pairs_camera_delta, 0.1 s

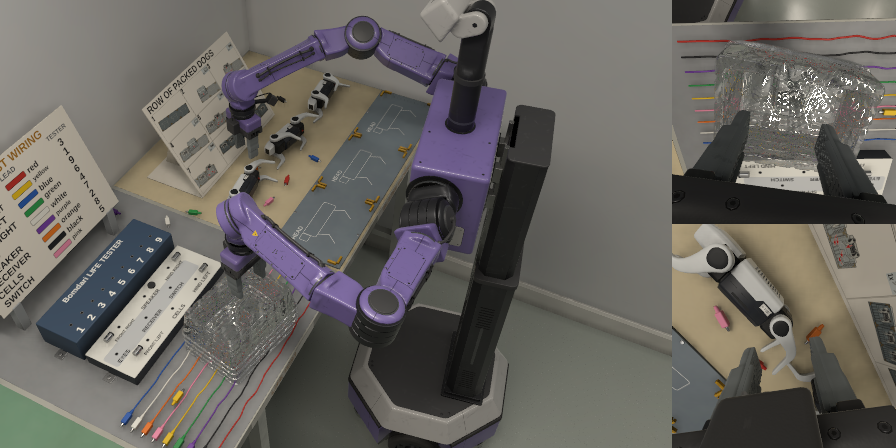R -247 -210 1928, -2 68 74, -68 -55 49, 48. L -191 125 1521, -1 68 74, -61 58 -54, 62. Base. Camera 1411, 2 -68 -74

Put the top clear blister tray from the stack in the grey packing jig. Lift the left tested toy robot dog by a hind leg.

R: position x=+0 y=+27 z=+24 rotation rx=+0.0 ry=-0.3 rz=-0.4 | L: position x=+1 y=+46 z=+34 rotation rx=+0.0 ry=-0.1 rz=+0.1 | base forward=+0 left=+0 turn_left=+0.0
